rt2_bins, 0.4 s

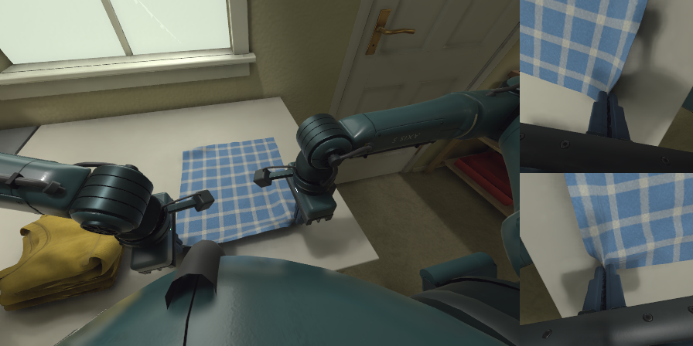R 294 -155 839, -1 0 -100, 100 0 -1, 3. L 292 107 837, 14 0 -99, -99 0 -14, 2. Base. Head -14 49. Camera 105 -19 1228, 64 -16 -75, -24 -97 0

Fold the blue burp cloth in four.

0 124 129 136 127 125 128 241 124 128 140 128 128 128 255 128 128 128 128 128
